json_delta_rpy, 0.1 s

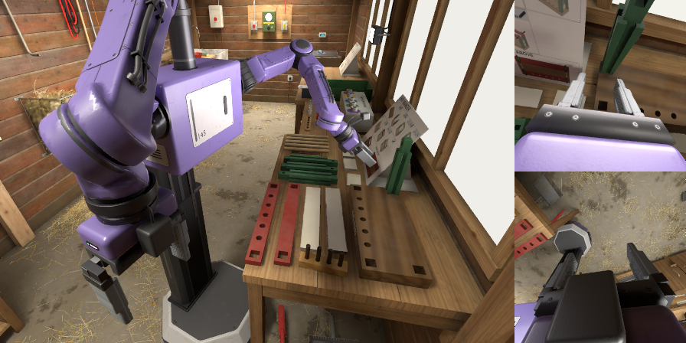R 366 -459 328, 0 0 -100, 0 -100 0, 94. L 543 343 158, 71 23 -67, 30 -95 -1, 52. Base. Camera 604 -593 638, -41 74 -53, 88 48 -2

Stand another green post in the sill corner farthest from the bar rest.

{"left": {"position": {"x": -16.7, "y": 4.1, "z": -8.2}, "rotation": {"roll": -2.1, "pitch": 5.9, "yaw": -0.4}}}
